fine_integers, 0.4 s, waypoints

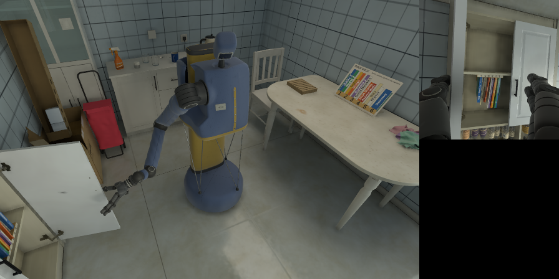R 149 -887 538, 15 -96 -25, 99 15 0, 152, tips 0 -91 177, 15 91 178, -15 90 178. Base. Camera 1187 -648 1754, -68 34 -64, 44 90 1
14914,-88678,53819,12630,14681,-9790,15230,0,-9146,17693,1517,9097,17835,-1517,9047,17828,0,0,0

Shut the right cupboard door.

24754,-91750,53875,12008,15054,-9372,15230,0,-9140,17703,1517,9036,17802,-1517,8967,17805,2,6,1
